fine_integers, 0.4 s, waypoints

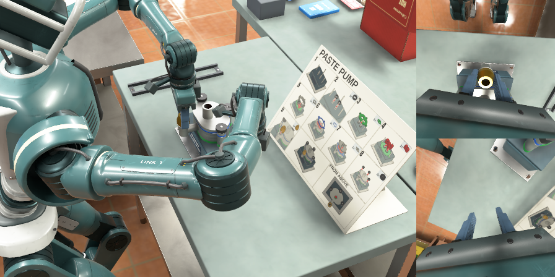R 459 -185 142, 0 0 -100, 70 71 0, 46. L 385 52 129, -1 0 -100, 18 98 0, 35. Base. Camera 26 -965 1044, 29 68 -68, 92 -39 0
45887,-18476,14180,-11953,-29041,51,4565,38498,5237,12907,-2812,-31218,32,3483,0,0,0

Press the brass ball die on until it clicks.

45905,-18476,14161,-11952,-29039,51,4565,38511,5242,12601,-2813,-31211,24,4583,8,4,1
